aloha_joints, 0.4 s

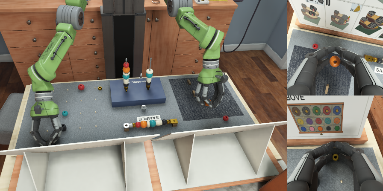R joints 18 20 34 30 32 -49 75, 750 -361 36, 71 0 -70, 0 -100 1, 0, tips 18 -8 146, 18 5 146, -18 16 147, -18 -14 146. L joints 6 9 63 26 23 -86 120, 694 268 108, 43 8 -90, 19 -98 0, 0, tips 18 6 146, 18 -7 146, -18 -20 146, -18 20 147. Torso joints 802. Base. Camera 1249 -132 757, -69 16 -71, 16 99 6
[0.101, 0.162, 1.099, 0.460, 0.402, -1.507, 2.098, 0.00, 0.018, 0.006, 0.146, 0.018, -0.007, 0.146, -0.018, -0.020, 0.146, -0.018, 0.020, 0.147, 0.321, 0.353, 0.590, 0.527, 0.562, -0.852, 1.304, 0.00, 0.018, -0.008, 0.146, 0.018, 0.005, 0.146, -0.018, 0.016, 0.147, -0.018, -0.014, 0.146, 0.802, 0.000, 0.000, 0.000]

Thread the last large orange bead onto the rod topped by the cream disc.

[0.016, -0.048, 1.378, 0.556, 0.581, -1.740, 2.009, 0.00, 0.018, 0.004, 0.145, 0.018, -0.004, 0.145, -0.018, -0.015, 0.145, -0.018, 0.014, 0.145, 0.321, 0.357, 0.584, 0.523, 0.563, -0.849, 1.303, 0.00, 0.018, -0.005, 0.145, 0.018, 0.001, 0.144, -0.018, 0.009, 0.145, -0.018, -0.010, 0.144, 0.802, 0.000, 0.000, 0.000]
